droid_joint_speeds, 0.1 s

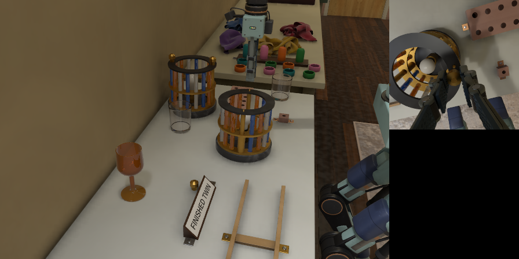R joints 21 21 28 103 -11 59 -169, 493 17 231, 0 1 -100, 0 -100 -1, 22. Torso joints 322. Base. Camera 371 1114 669, 23 -83 -51, -96 -27 0

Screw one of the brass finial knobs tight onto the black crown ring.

[0.02, 0.02, 0.01, 0.04, -0.01, -0.07, -0.08, 1.00, 0.000, 0.000, 0.000, 0.00]
